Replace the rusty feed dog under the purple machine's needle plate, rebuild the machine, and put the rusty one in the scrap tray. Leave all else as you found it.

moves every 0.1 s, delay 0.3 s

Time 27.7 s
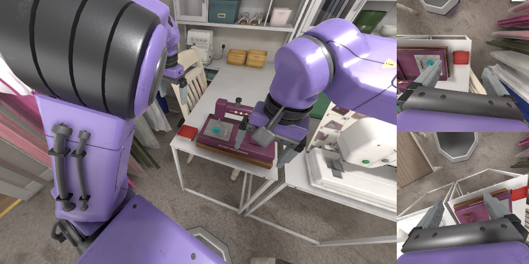C548 R540573297500600500415500552094e596524235 L477577365500600500415500552094e481511282

hold
R500498500 L500498500
R500493500e500493500 L500493500e500493500
R500485500e500485500 L500485500e500485500
R500476500e500477500 L500476500e500477500
R500469499e499472499 L500469499e499473499
R500467499e499471499 L500467500e498472499
R500469499e499471499 L500469500e499472500
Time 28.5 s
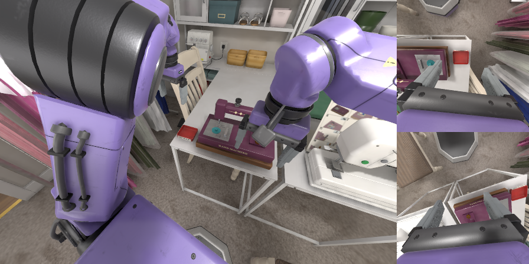C548 R540573297500600500415500552094e596524235 L477576365500600500415500552094e481511282

R500472500e500472500 L500472500e500472500
R500472501e500472500 L500472500e500472500
R500473500e500472500 L500473500e500472500
R500472500e500472500 L500472500e500472500
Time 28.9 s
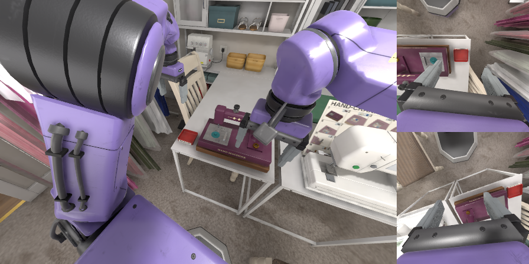C548 R540571297500600500415500552094e596524235 L477575365500600500415500552094e481511282

R500472499e500472500 L500472499e500472500
R500472500e500472500 L500472499e500472500
R500472500e500473500 L500472500e500472500
R500475500e501474501 L500475500e501473500
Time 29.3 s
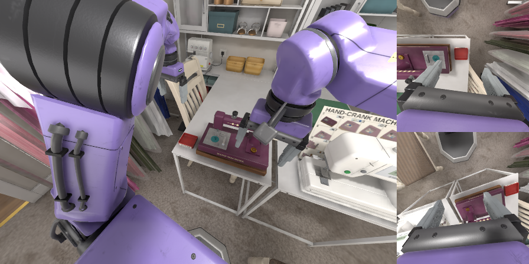C548 R540571297500600500415500552094e595524235 L477575365500600500415500552094e481511282

R500481500e502477501 L500481500e502475501
hold
R500496500 L500496500
hold
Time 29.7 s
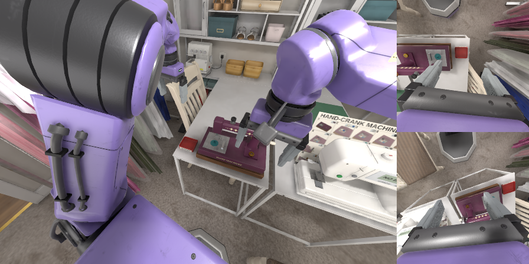C548 R540571297500600500415500552094e596524235 L477575365500600500415500552094e481511282

hold
hold
hold
Le496498500
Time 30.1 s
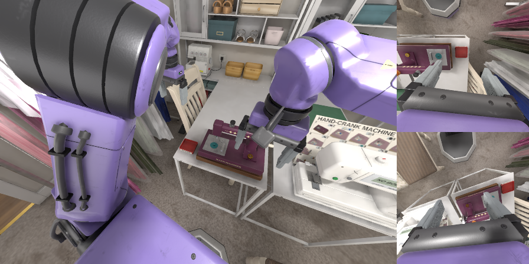C548 R540573297500600500415500552094e596524235 L477577365500600500415500552094e481511282

Le488494500
Le481492501
hold
hold
hold
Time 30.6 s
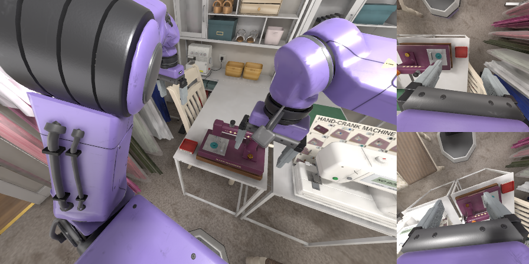C548 R539573297500600500415500552094e596524235 L477577365500600500415500552094e480510282

hold
hold
B500500505
B500500516
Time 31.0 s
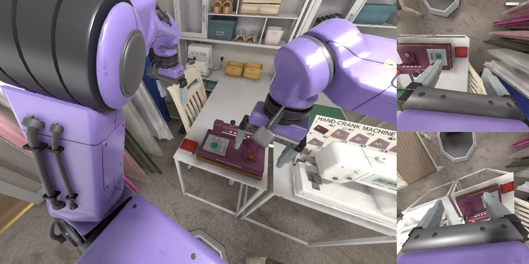C548 R540573297500600500415500552094e596524235 L477577365500600500415500552094e477509282

B500500532
L498500500 B500500547
R498500501 L497500500 B500500560
L497500500 B500500569
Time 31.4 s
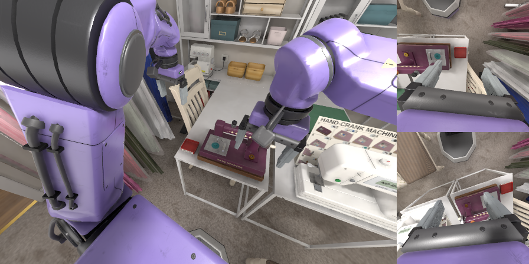C548 R539573297500600500415500552094e596524234 L477577365500600500415500552094e477509282

R498500500 B500500576
B500500579
L499500499 B500500580
B500500576
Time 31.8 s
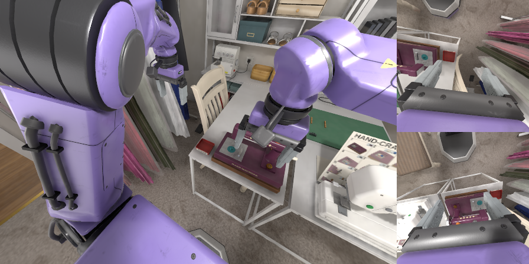C548 R539573297500600500415500552094e596524233 L476577365500600500415500552094e478509282

B500500570
B500500560
L501499500 B500500548
L502499500 B500500533
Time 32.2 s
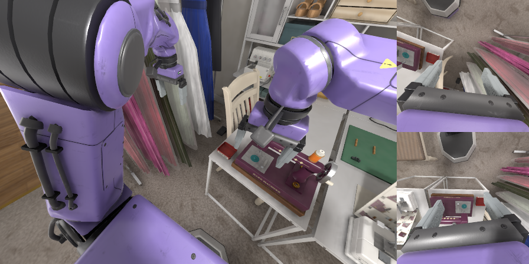C548 R539573297500600500415500552094e596524233 L476577365500600500415500552094e478509282

B500500518
R502500499 L503500499 B504500503
L503500499 B515500491
B530499481
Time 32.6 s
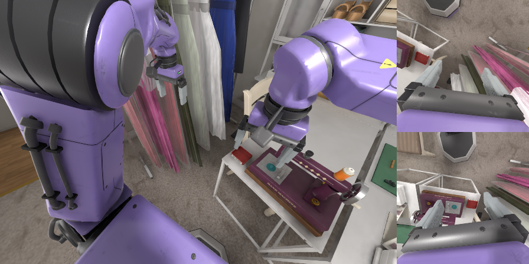C548 R539573297500600500415500552094e596524235 L476577365500600500415500552094e477509282

R504501504 L504501504 B545499474
B556498468
L504502505 B563498465
B564498463
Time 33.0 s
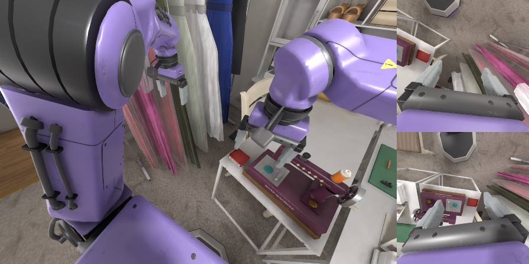C548 R540573297500600501415500552094e596524236 L477576365501600501415500552094e476509282

L501499498 B561498466
B554498469
B543499476
B529500485
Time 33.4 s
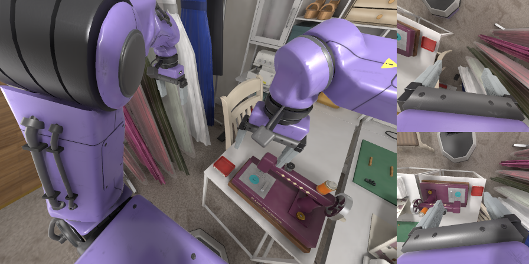C548 R539573297500600500415500552094e594524233 L477577365500600500415500552094e474509278

L496499498 B513500493
L495498496 B503500492
B499500485
B499500472
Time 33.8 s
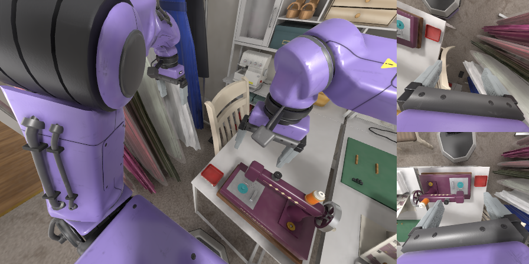C548 R539573297499600499415500552094e594524234 L477577365500600500415500552094e475509280

R503500500 L504500501 B500500461
B500500450
B500500441
B500500433
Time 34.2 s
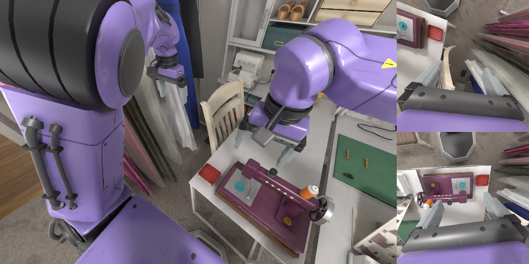C548 R540573297500600500415500552094e597524237 L477577365500600500415500552094e476509282

R499499497 L499498497 B500500426
B500500420
L502500500 B500500416
B500500414
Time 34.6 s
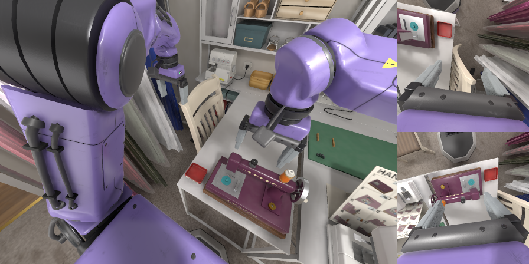C548 R540573297500600500415500552094e596524238 L477577365500600500415500552094e475509281

R501500500 B500500414
B500500415
B500500417
B500500421
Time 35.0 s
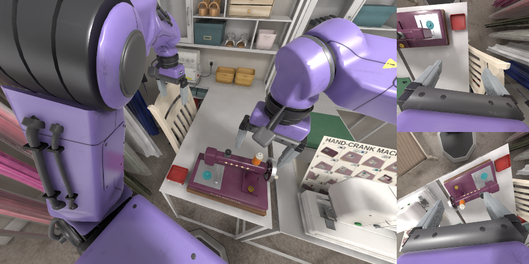C548 R540573297500600500415500552094e595524238 L477577365500600500415500552094e474509281

B500500427
B500500435
R499500500 L499500500 B500500443
B500500453
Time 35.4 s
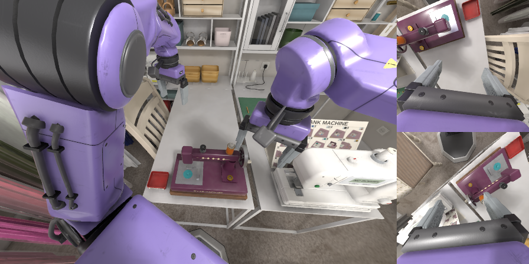C548 R540573297500600500415500552094e596524238 L477577365500600500415500552094e475509282

L498500500 B500500464
L498500500 B500500475
B500500487
R498500501 L497500500
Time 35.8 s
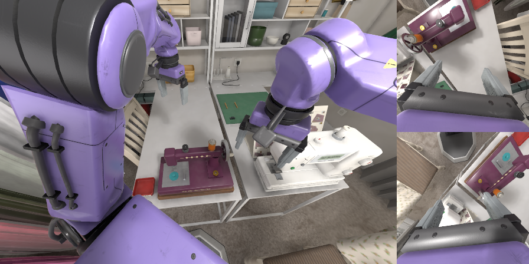C548 R540573297500600500415500552094e596524236 L477577365500600500415500552094e476509282

hold
hold
hold
hold
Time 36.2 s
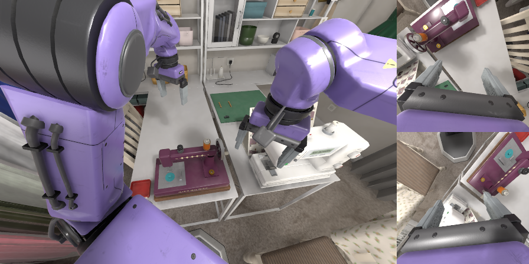C548 R540573297500600500415500552094e596524235 L477577365500600500415500552094e476509282

R500501500500500500497 L501501500500500500495
R499508501502500499500 L504509499497497501500
R496517503505499497492 L509519498494493502489
R493535506511499494500 L518538496488487503500
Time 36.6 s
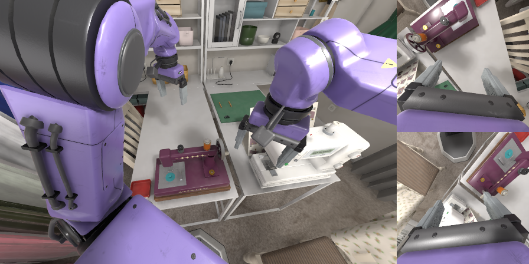C548 R540573297500600500415500552092e596524235 L477577365500600500415500552092e476509282

R491550509516498491490 L527554495483481504487
R489563511520498489500 L533567494479477505500
R487568512522498488491 L536571493477476506486e521536551
R485571512523498488500 L536572492477477506500e519542553
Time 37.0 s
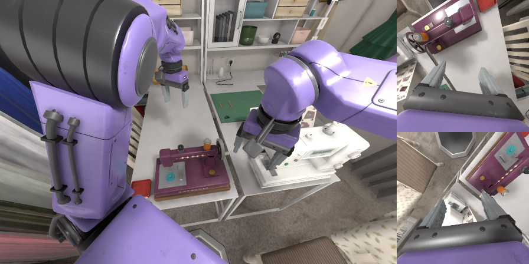C548 R538580298504600507414500552073e597525236 L480584365498600492410502545065e478511286

R485570512524497488491 L536572491477479506493e516547552
R484570512523497488500 L537570489478484506500e513551549
R484569512523497488490 L536567487479490506500e511555545
R483568515522498488500 L535563485480498505500e511558539
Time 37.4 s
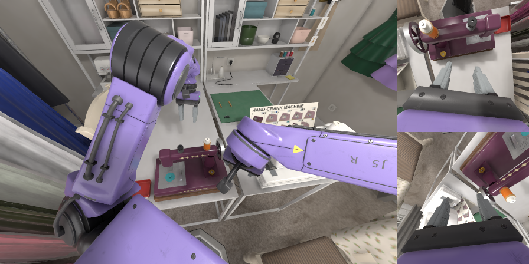C548 R534602302518594531414500550055e594527241 L492607362497594466402503518044e485521301

R482566519521499489497 L533559484481505503496e511561533
R480559526517500491500e439535542 L530553483483511502500
R479551531513501493500e456548539 L526545484486513501500
R480539534508502496500e476554533 L521534487490512501500
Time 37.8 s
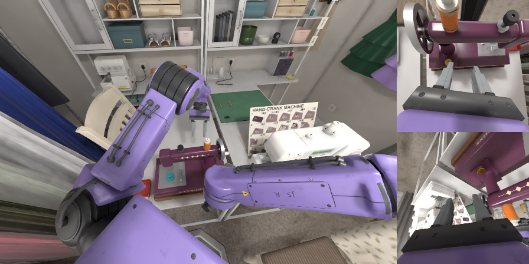C548 R529625307529580553412500548042e579529253 L504629358495582444400499508040e489539317

R482529532505503498500e489552526 L515523491493508500500
R487519526e496540517 L508512495
R491512518502502500497e499528510
R495506510501501500497e500515505
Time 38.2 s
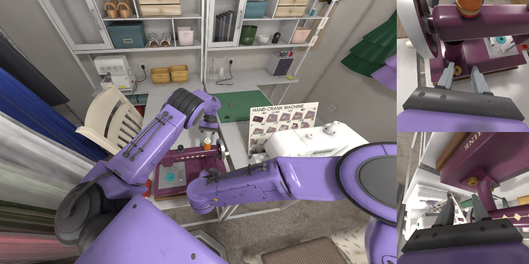C548 R523641317536569562413500549042e563543267 L512643353485572433402499521040e493557324

L500500499500500500500
hold
L500500500
hold
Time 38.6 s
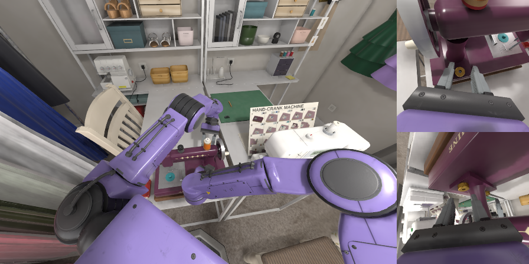C548 R520645322537568563414500551039e562554271 L513645352484571431403500523040e493562325

hold
R500500500
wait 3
R500503501500504500500e497510503 L500504499500507500500
R500506501500508500500e499518505 L500508498500512500500
R500506501500508500500e507532507 L501508498500512500500
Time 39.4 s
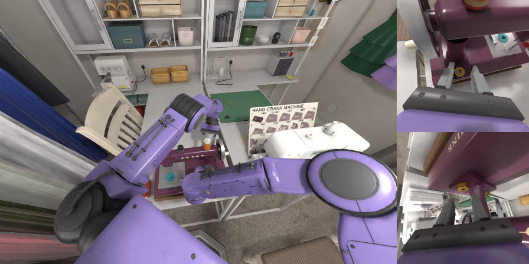C548 R520645323537568563414500551039e562555272 L513646352483571431403500523040e493562325

Re518539506 L501505499
R500501500500502500500e526547504
Re527549501 L500500499500501500500
Re524551498 Le500500500
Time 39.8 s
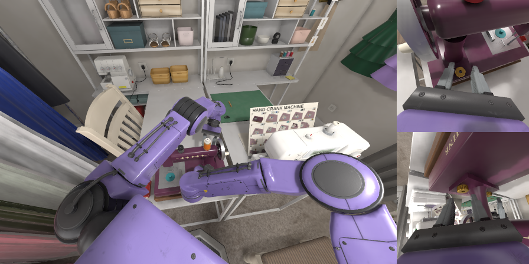C548 R519647323542568560418500557039e562559273 L513648352476571433406500533040e495564324

Re521550495
Re518552492
R501500500501501499500e513551490 L500501500500501500497
R501504500501506499500e499538494 L499506499500508500500
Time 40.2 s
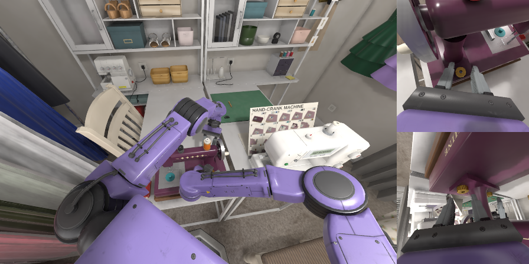C548 R519647323542569559419500558039e571574273 L513648352476571434406500535040e495565324

R501508501501513499500e485522499 L499511497500515500500
R500511502500518499500e476510503 L500513496500519500500
R500512503500520500500 L500512497500517500500
R500511502500517500500 L500508498500512500500
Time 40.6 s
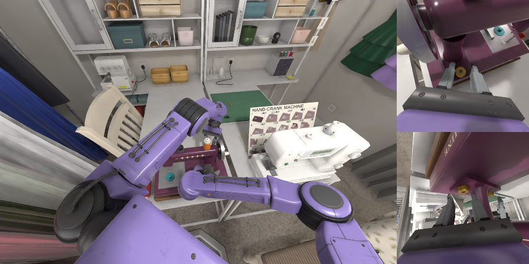C548 R520648323544568558421500561039e575590271 L513649352473571435408500539037e495565324

R500508502500513500500 L500504499
R500505501500508500500
R500503500500503500461 L500500499500499500463
R498501499500488500500 L501500499500487500500
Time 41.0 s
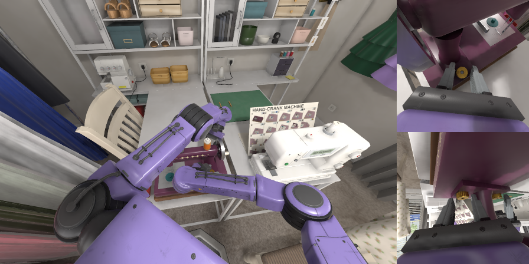C548 R520651324556568547435500576039e567593272 L513652350462571441416500554037e499568321

R497500498500472500500 L502499499500472500500
R496499498500455500500e555508485 L503499499500455500500
R495498498500444500500e570512475 L504499500500444500500
R495498498500437500500e580514463 L504500500500437500500
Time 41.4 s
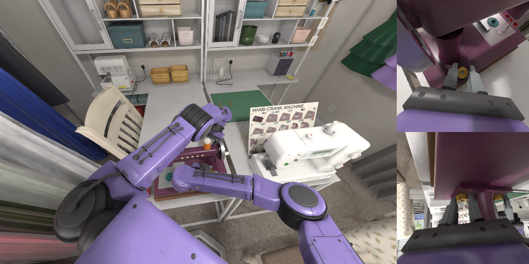C548 R520652324555568548434500575026e565594272 L513652350465571439414500550025e499568321

R495497498499433500500e580511454 L503500501500433500500
R495496499499434500500e573503451 L503500502500433500500
R496497499499435499500e560491456 L502500502500435500500e479458496
R497498498500441500500e543479469 L503500502499441500500
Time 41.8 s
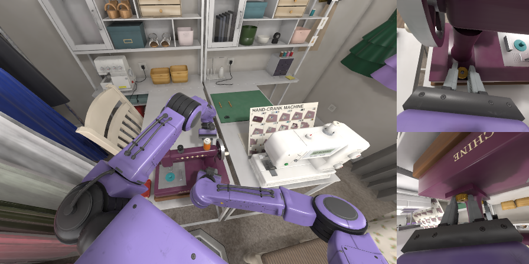C548 R519653325516568571403500522026e585598265 L514653350507571430400500491025e491562327

R497500497501448500500 L503500502499448500500
R499500498502465501500e514466497 L502500502499465500500
R500500499501483500511 L501500501499483500512
R500499499500508499500 L499499500499509500500
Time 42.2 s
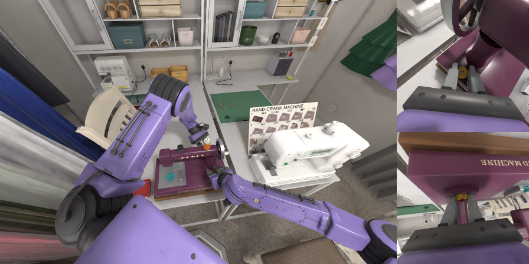C548 R517652325465569563413500451026e606597251 L515653351553571453433501426025e483548327

R502495500500529499500e490523503 L497498499499530500500e508518505
R502492500500546499508e479530511 L496497498499546500508
R503493501501559500500e462525526 L496498498500558501500
R502497499502567500500e441512543 L497499498500566501500
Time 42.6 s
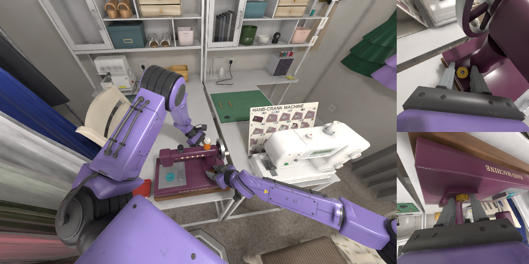C548 R517652324455569557422500438037e610589250 L516652351560571462446501416037e480543325

R502500498502572500500 L497500499500571501500
R502501497502573500500 L496501500500572501500
R504501498502573500500e411488540 L496502500500570500500
R504502499501566499492e418491527 L496502499500564500492
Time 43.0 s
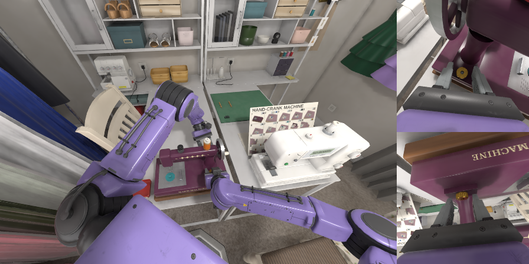C548 R518651325498569572400501497045e600597256 L514652350524571434406500466045e485553327

R503501499501548499500 L498502499500546500500
R501501498500525500463 L500501499500524500460
R499500498500495500500 L501500500500495500460
R497499498500472500500 L502500499500472500460
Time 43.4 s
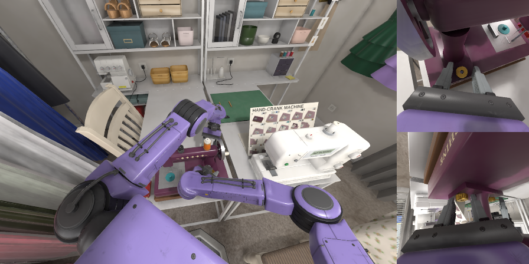C548 R520652324550568553427500568037e573594270 L513652350471571436409500542045e495567324

R496499498500453500500e557508484 L503499499500453500500e478485514
R495498498500443500500e571512474 L503499499500442500474
R495497498500436500500e579514462 L503500500500436500500
R495497498499434500500e579510453 L503500501500433500500
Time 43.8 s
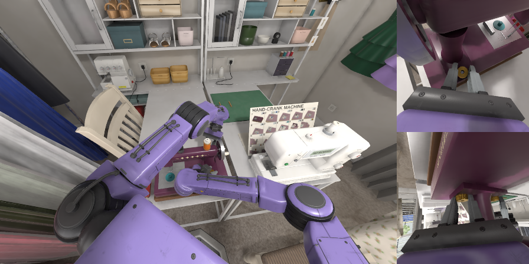C548 R519653324548568555424500565026e569594271 L513652350473571435407500538025e496568323

R495496499500434500500e571501451 L503500501499434500500
R496496499500436499500e557489458 L503500501499437500500
R497499498501441500500e541477471 L503500502499443500500
R497500497501450500500 L503500502499451500500
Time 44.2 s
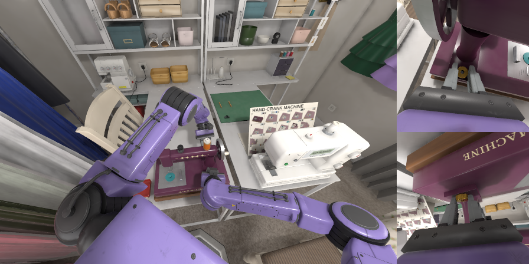C548 R518653325500569573400500500026e593598261 L514653351524571434406501467025e488558328

R499500498501468500500 L502500501499468500500
R500500499501488500511 L501500500499488500512
R501498499500513499500 L500499499499514500500e505508502
R502494500500533499500 L497498498499534500500
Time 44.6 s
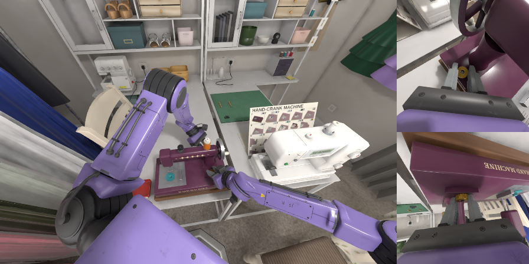C548 R517652325455568557421500439026e609593250 L515653352559571462445501417025e481545326

R502492501500549499508 L496497498500549500508e515530507
R502494500502560500500 L495498498500559501500e520538506
R502498499502568500500 L496499499500567501500e524544503
R502500498502572500500 L497500499500571501500e528547499
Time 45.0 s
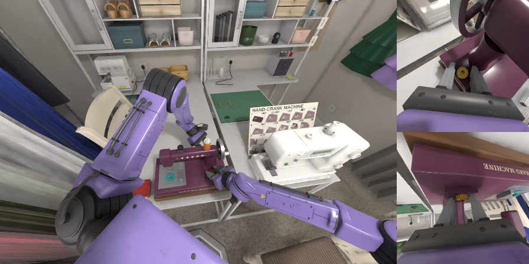C548 R517652324464569562414500450045e609592250 L515652351553571453434501425045e481545326

R503501497502573500500 L497500499500572501500
R504502498501572499500 L496502499500570500500
R504502498501563499492 L497502500500561500492
R503501499501544499500 L498502500500542500500
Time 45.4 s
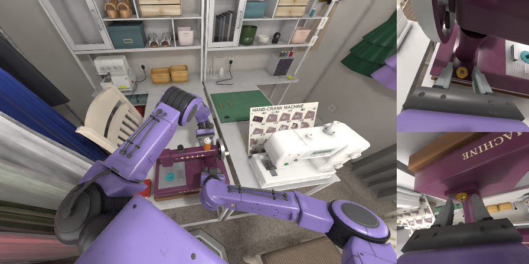C548 R518651325516569571402500521045e593597261 L514651350507571430400500490045e488558327

R501500499501518500463 L500501500500518500463
R499499498500490500500 L501500499500490501500
R497499498500467500500e540506491 L502500499500468501500e485493511
R496498498500451500500 L503500499500451500500
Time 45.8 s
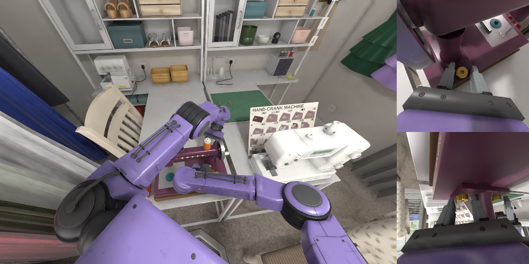C548 R520652324556568547436500577026e567593272 L513652350464571440414500552026e497567323

R495498498500441500500 L503500499500441500500
R495497499499435500500e580512460 L503500500500435500500e471465510
R495497499499433500500e578509452 L503501501500433500500
R496496500500434500500e569501451 L503501501499433500500
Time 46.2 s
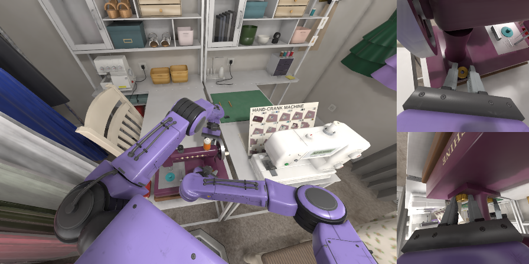C548 R519652325537568564413500550026e575594270 L514652350486571431402500520025e494566325

R496497499501437500500e554487460 L503501502499437500500
R497499498501443500500e537474475 L503501502499443500500
R498500498501454500500 L503501502499454500500
R499500499501471500500 L502501501499471500500
